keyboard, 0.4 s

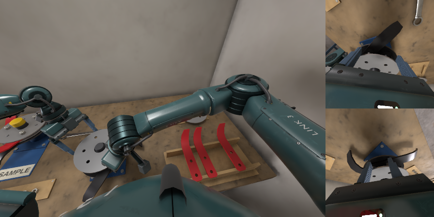R -150 405 174, -31 94 13, -39 0 -92, 46. L -316 402 244, 29 95 -12, 39 0 92, 99. Base. Camera 528, 0 69 73, 100 0 0

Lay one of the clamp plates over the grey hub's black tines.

R> f10 s1 x1 L> a1 f9 s1 x1
